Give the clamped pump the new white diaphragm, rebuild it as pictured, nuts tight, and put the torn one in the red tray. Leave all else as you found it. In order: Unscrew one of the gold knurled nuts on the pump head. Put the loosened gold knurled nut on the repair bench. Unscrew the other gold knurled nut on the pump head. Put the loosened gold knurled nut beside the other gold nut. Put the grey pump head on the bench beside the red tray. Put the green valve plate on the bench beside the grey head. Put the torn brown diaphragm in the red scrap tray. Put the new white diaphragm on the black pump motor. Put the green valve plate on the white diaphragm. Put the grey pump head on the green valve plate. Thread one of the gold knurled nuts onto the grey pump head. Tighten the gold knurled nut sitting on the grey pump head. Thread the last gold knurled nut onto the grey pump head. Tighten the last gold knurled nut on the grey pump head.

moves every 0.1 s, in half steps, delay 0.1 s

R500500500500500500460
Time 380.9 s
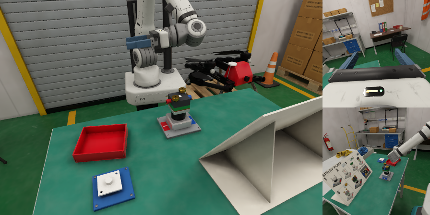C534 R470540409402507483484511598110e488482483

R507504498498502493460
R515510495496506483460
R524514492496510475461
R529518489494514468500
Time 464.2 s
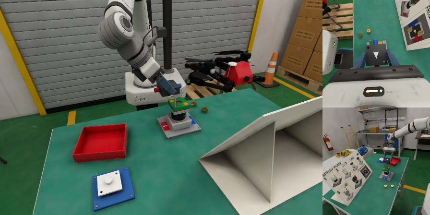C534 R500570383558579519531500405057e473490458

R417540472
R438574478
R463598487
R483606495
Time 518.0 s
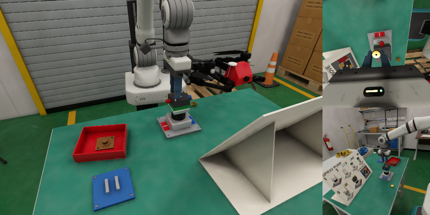C534 R509574380500600500465500594024e486487466

R501500501499394501500
R500500500499394501500
R500500500500394500500
R500498500501402501500
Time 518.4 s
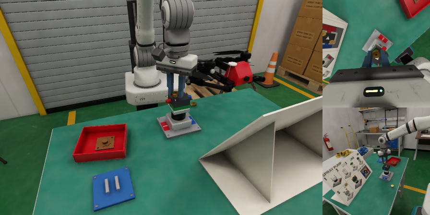C534 R509575380500600499406500533024e486487466

R500498500500438500500
R500500500500476500500
R499500501
hold
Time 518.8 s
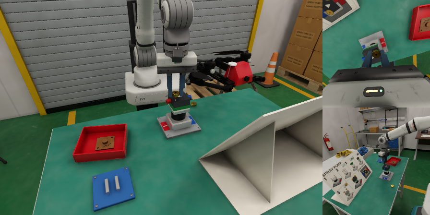C534 R509575380500600500400500495024e486487466

hold
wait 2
R500502500
R500504500
R500508500
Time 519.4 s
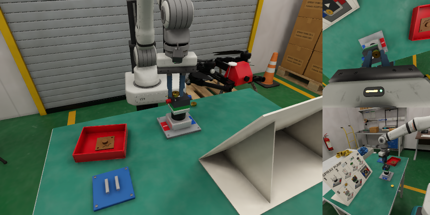C534 R509575380500600500400500496024e486487466

R500510500
R500512500
R499512501
R499508501
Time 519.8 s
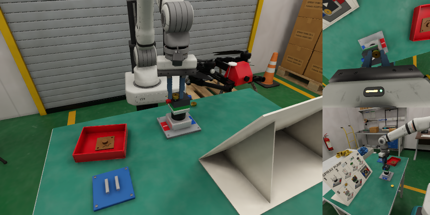C534 R509577380500600500400500496024e486487465

hold
hold
R499504501500546500500
R499504501500592500500
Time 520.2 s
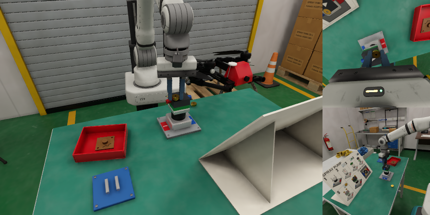C534 R509578380500600500400500508024e486487465

R500504503500612500500
R500504503499614499500
R500502503500614497500
R500502503500614497500
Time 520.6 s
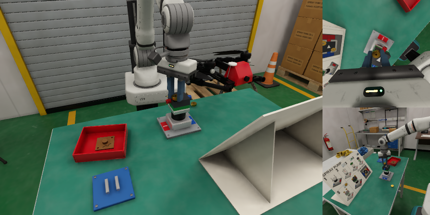C534 R509578380500600499438500578024e486487465

R501502501500616497500
R501502501500616497500
R501502501500616497500
R501502501499614499500
